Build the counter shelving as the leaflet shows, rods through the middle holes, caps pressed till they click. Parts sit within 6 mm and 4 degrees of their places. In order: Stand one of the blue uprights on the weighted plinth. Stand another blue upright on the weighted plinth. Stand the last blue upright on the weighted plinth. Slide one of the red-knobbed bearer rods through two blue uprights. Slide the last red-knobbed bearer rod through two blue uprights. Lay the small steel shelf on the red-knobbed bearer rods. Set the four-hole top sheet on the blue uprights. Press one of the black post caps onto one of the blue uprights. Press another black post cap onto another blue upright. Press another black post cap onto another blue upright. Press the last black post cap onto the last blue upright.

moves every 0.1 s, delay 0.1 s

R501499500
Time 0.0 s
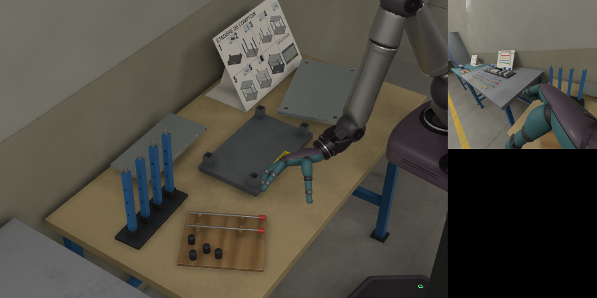C539 R541805577472566430404485523096t515488623i521606624m504606625r487607622l472604602e607695629

B500503500
B498511500
B496523500
B495534500
B494543500
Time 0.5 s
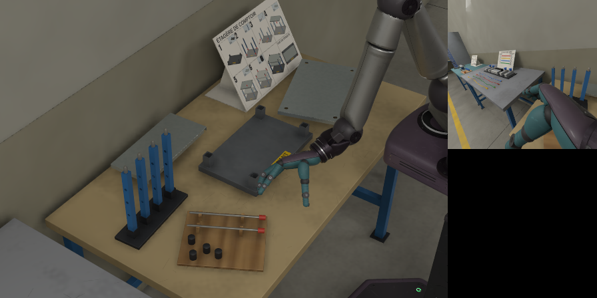C539 R537804570472566430404485523096t515488623i521606624m504606625r487607622l472604602e602695621

B493550500
R501500500 B492555500
B492557500
B492557500
B492555500
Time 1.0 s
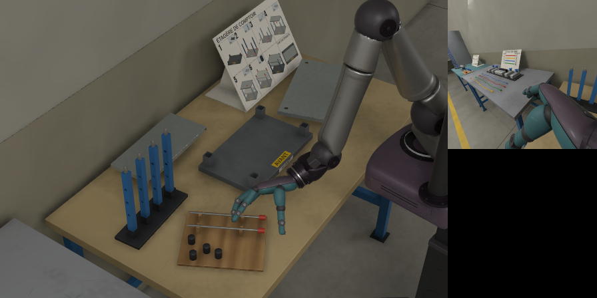C539 R521805548473566430404485523096t515488623i521606624m504606625r487607622l472604602e588696602

B492551500
B493544500
B495536500
B497526500
B498515500
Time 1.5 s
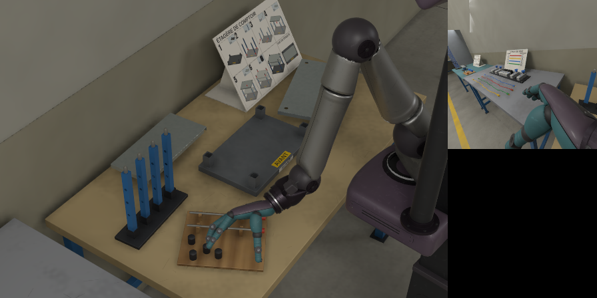C539 R507805527473566430404485523096t515488623i521606624m504606625r487607622l472604602e573695581

hold
hold
hold
hold
hold
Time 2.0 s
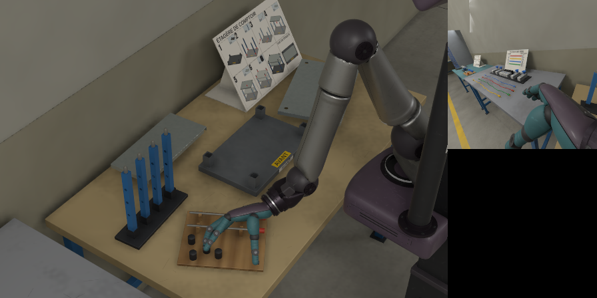C539 R506805526473566430404485523096t515488623i521606624m504606625r487607622l472604602e571695577

hold
hold
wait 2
Ri501500500r500495501
Rm501500500r500472499l501485506
Ri502500500m502500500r501440477l505454502
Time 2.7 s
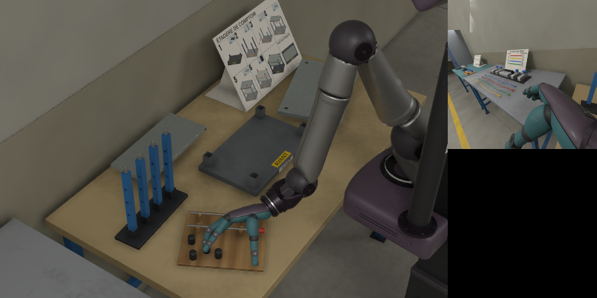C539 R505805526473566430404485523096t515488623i522605624m504606625r487603622l472604603e571695577

Rr502443452l507438477
Rr506470449l506455454
Rr502494471l504484459
Rr500500490
Rr500500497l501500495
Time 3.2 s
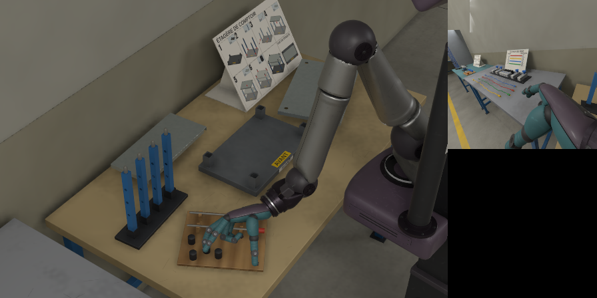C539 R505805526473566430404485523096t515488623i523606624m506606625r491540569l478538563e571695577

R500500502t500509501i500488501m500491500l501501498
R499500508502499501500t500512501i500485501m500488500
R495500517505497502500t500514501i501487500m500488500
R491500530510494503500t500512500i501489500m500488500
R486500543514492505500t500512500i500488500m500488500
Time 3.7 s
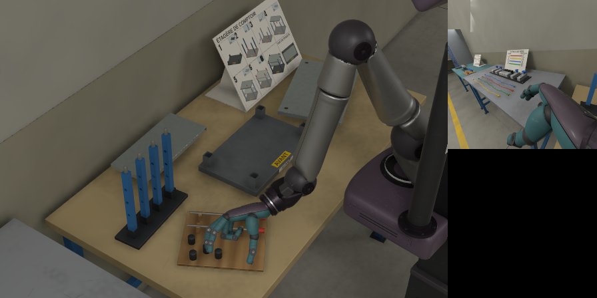C539 R504805529473568431404483521075t515502624i524589625m506593625r490540566l479539560e571695580

R483501555518489506500t500512500i500488500m500488500
R480501562520488507500t500511500i500490500m501488500
R479502567522487507500t500510500i500495500m501490500
R478501568522487507500t500502500i500497500m500495500e501500524
R479502569523487507500t500502500m500497500
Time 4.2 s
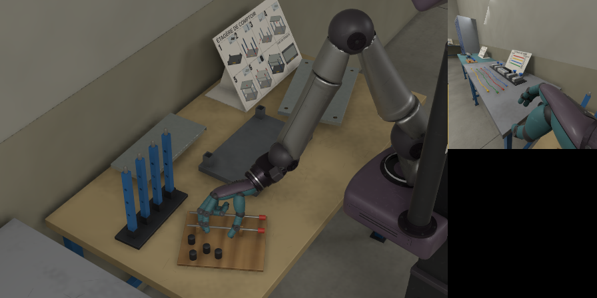C539 R497806549476580445404473503042t515518624i524574625m507576625r490540566l479539560e572694588

R479502568523487508500i500498500
R479502568523487508500i500499500m500499500
R479502568522487508500t500504500i500498500m500498500r500500499l500500499
R479502568522487507500t500501500i500501500m499500500
R479502568522487507500i500501500m500501500
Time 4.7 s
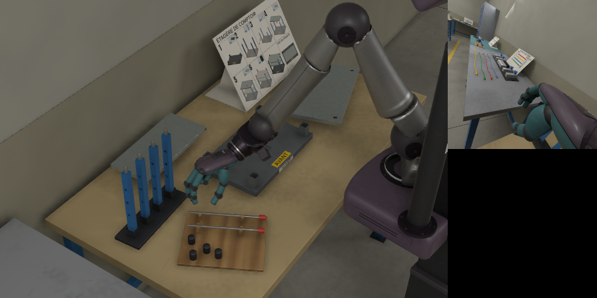C539 R488808578475591468409466475037t515520625i524572625m506572625r490540566l479539560e571696597

R479503568523487507500i500501500m500501500
R480503568523487508500r500500501l500500501
R480503568523487508500
R480503567522487508500
R480503567522487507500e482518514
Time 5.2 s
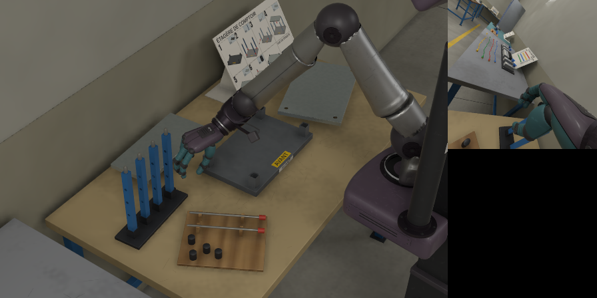C539 R479809606469595492420470449038t515520624i524573625m506573625r491540566l479539560e566700604

R480503567522487507500
R480504568523487508500
R480504568523487508500
R480504568522487508500
R481504566522487507500
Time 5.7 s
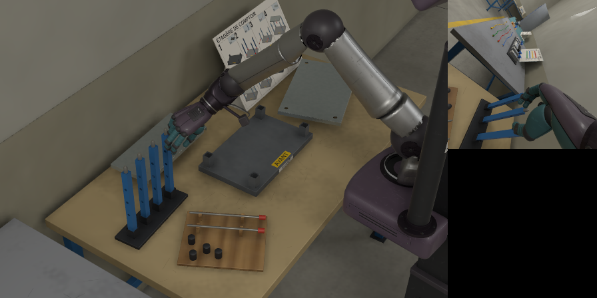C539 R469811634459590515434482427038t515520624i524573625m506573625r491540566l479539560e559708611

R483504560520488507500
R486503551517490506500
R490502539513493505500
R493500526509495504500
R497500514
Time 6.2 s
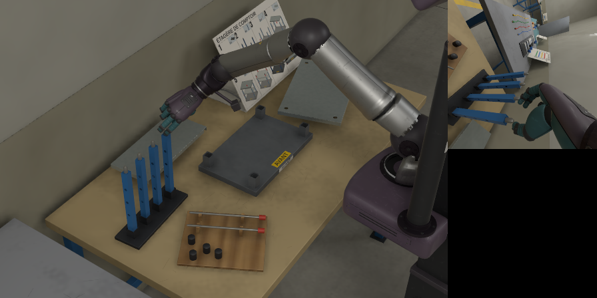C539 R461812659447579530448498415038t515520624i524573625m506573625r491540566l479539560e554719621

hold
hold
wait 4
R503498500
hold
hold
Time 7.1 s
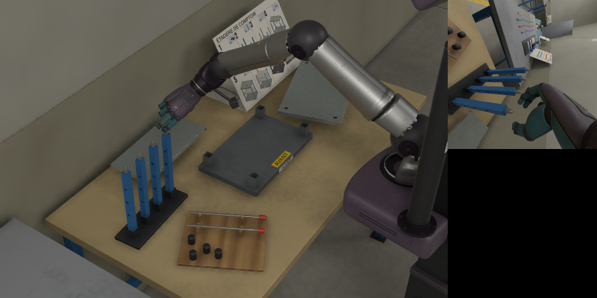C539 R461812662446578532449500414038t515520624i524573625m506573625r491540566l479539560e553720621

hold
R501503500
R500509500
R499518501
R498525501
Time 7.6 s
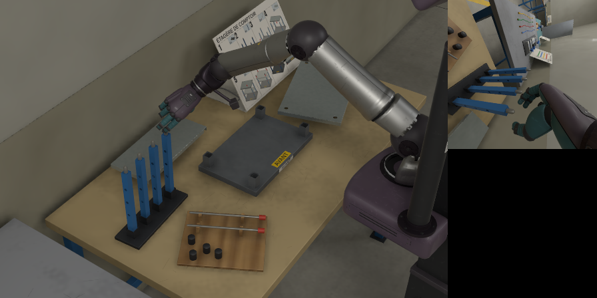C539 R461814662446578532449500414038t515520624i524573625m506573625r491540566l479539560e553720622

R498528501
R499527500
R500522500
R501516500
hold
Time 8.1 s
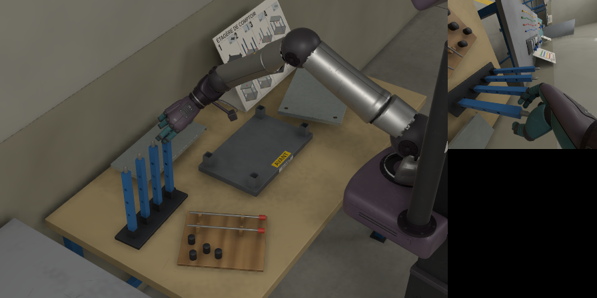C539 R459824662446578532449500414038t515520624i524573625m506573625r491540566l479539560e550727624

hold
hold
hold
Rt501510500i498496500m497495501
Rt502518497i498491498m498491497
Rt503521495i499491498m499491497
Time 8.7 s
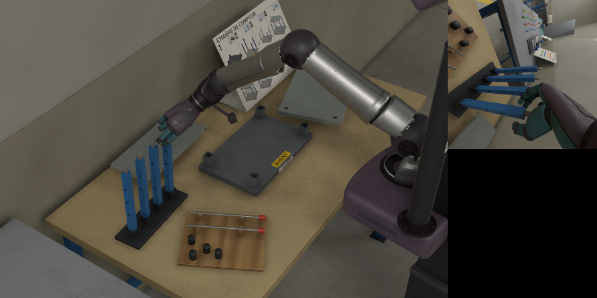C539 R459826662446578532449500414030t516526625i523571625m504570626r491540566l479539560e550728625

Rt503521493i500491497m500491496
Rt502520492i500491497m500491496
Rt501521491
Rt501521490
hold
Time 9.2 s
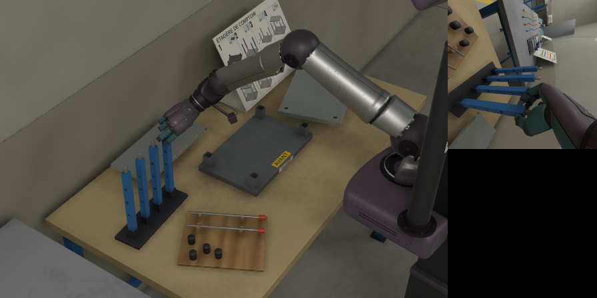C539 R460826662446578532449500414014t517537622i523567624m504566623r491540566l479539560e550728625

Ri499490497
Rt501519491
hold
hold
R501496500
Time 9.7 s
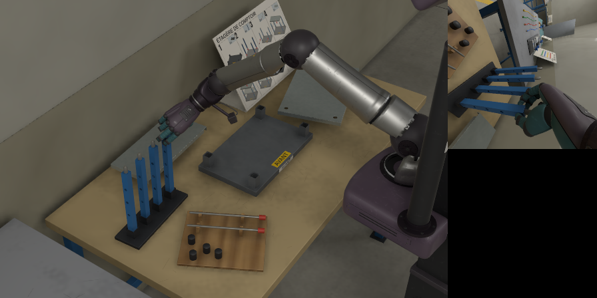C539 R459826662446578532449500414014t518537621i523567624m504566623r491540566l479539560e550728625

R501491500
R501483500
R502476500
R502469500500501500500
R503465501
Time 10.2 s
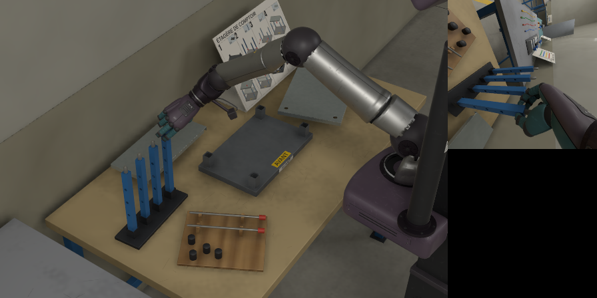C539 R459821662446578532449500414014t518537621i523567624m504566623r491540566l479539560e551726624

R505465503500505499500
R508469506500510499500
R513476512500518499500
R517483517500525500500
R521489522500531500500
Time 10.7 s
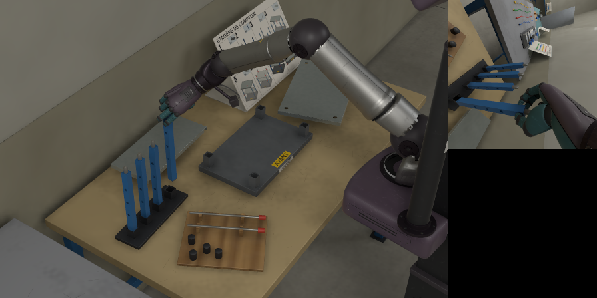C539 R462809665451578539438501421014t518537621i523567624m504566623r491540566l479539560e554718619

R523493524500535499500
R524495526500538499500
R525496527500539499500
R525496528501540499500
R525496528501539499500
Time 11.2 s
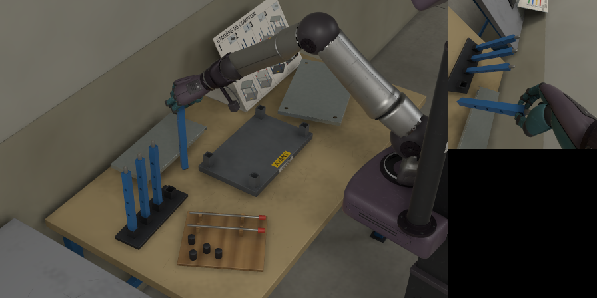C539 R472807677480579558406501466014t518538621i523567624m504566623r491540566l479539560e558709611

R523497525501535499500e493501482
R519498522500530499500e481511468
R517499520500527499500e468525451
R516498520501526499500e457543437
R517496521501528499500
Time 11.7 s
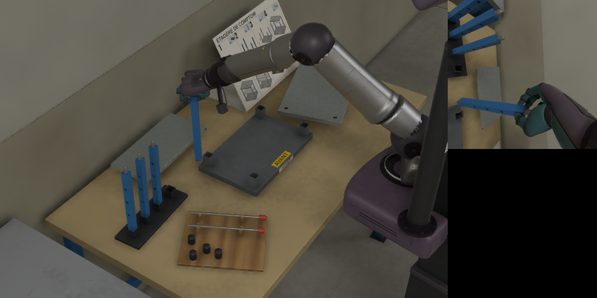C539 R481807687508579561400503509014t518538621i523567624m504566623r491540566l479539560e550715598

R517495522502529500500
R516496520502528500500
R514499517502524500500
R511504512501518500500
R507507508501511500500
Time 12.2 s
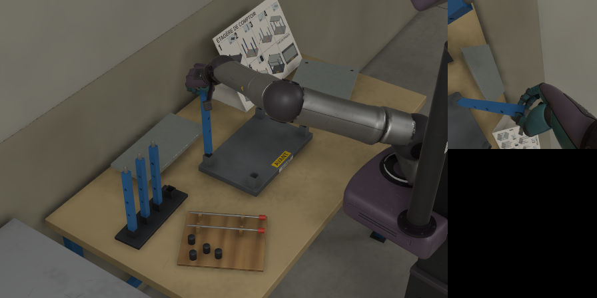C539 R488807695529578555410503543014t518538621i523567624m504566623r491540566l479539560e536740580

R505508504500506500500
R503506502
R502503501500501500500
R502501500
hold
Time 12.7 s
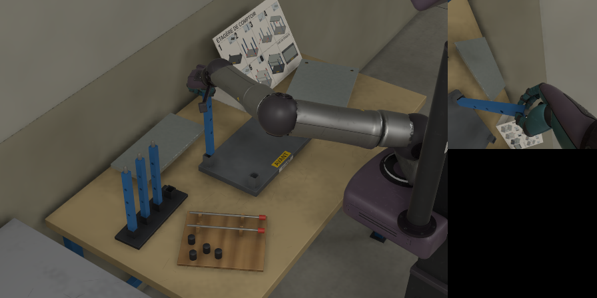C539 R489810696532578554412503547014t518538621i523567624m504566623r491540566l479539560e535745580

hold
R502500500501500501500
R502501501501499502500
R503502502501499502500
R503501502501498503500
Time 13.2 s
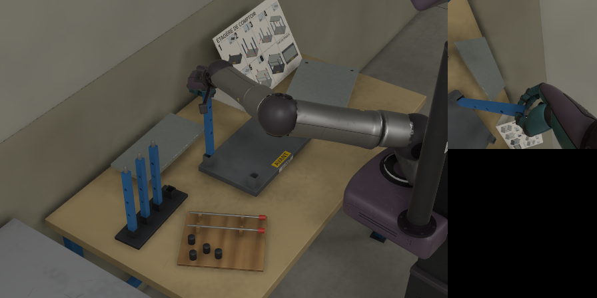C539 R489811696530578555412502547014t518538621i523567624m504566623r491540566l479539560e535744580

R503501501501499502500
hold
hold
hold
hold
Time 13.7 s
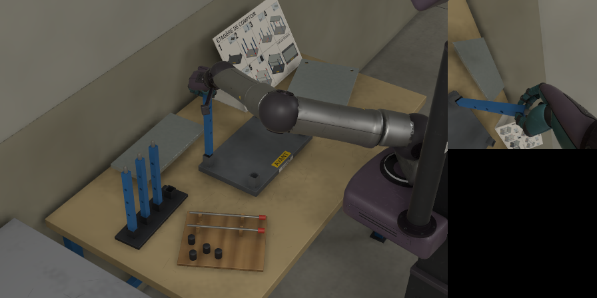C539 R489811696529578555411500546014t518538621i523567624m504566623r491540566l479539560e535743580

R500499500
R500500500
R499502500
R500504500
R501505500
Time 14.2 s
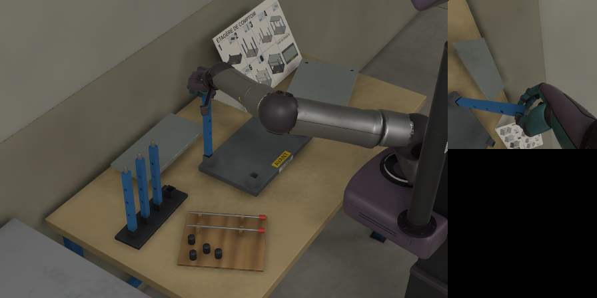C539 R488812696529578556411500546014t518538621i523567624m504566623r491540566l479539560e535744580

R502506500
R502506500
R502507500
R502507500
R502507500
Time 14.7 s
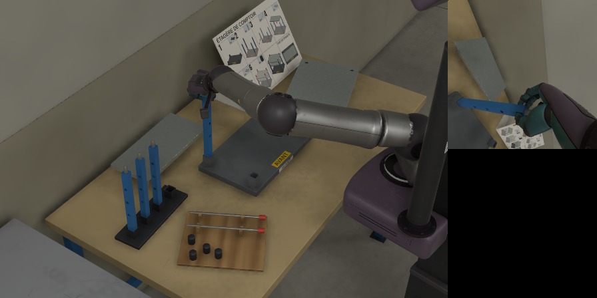C539 R488815696529578556411500546014t518538621i523567624m504566623r491540566l479539560e534745581

R502506500
R502506500
R502506500
R502506500
R502506500
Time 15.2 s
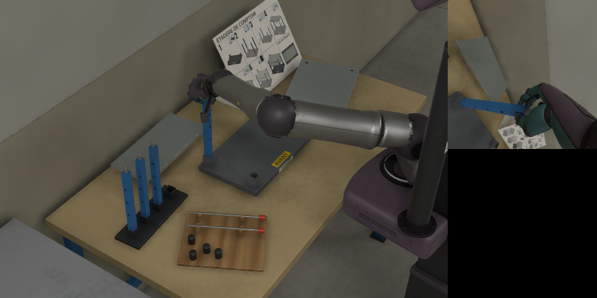C539 R489818696529578556411500546014t518538621i523567624m504566623r491540566l479539560e534747581

R502506500
R502507499
R502507499
R502507499
R502506500
